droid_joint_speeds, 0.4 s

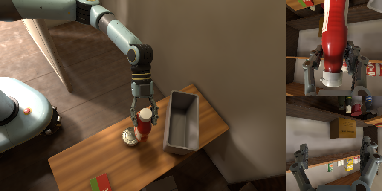R joints 17 20 105 52 -53 -36, 605 -227 147, 72 48 -50, -56 83 -1, 104. L joints 25 73 86 97 -54 -32, 611 555 317, 71 -28 -65, 37 93 -1, 49. Torso joints 149. Camera 780 367 928, -37 34 -86, 52 84 11

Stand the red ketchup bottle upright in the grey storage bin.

[0.00, 0.00, 0.00, 0.00, 0.00, 0.00, 0.00, 0.04, 0.08, -0.10, -0.50, 0.17, 0.75, 0.63, 0.000]
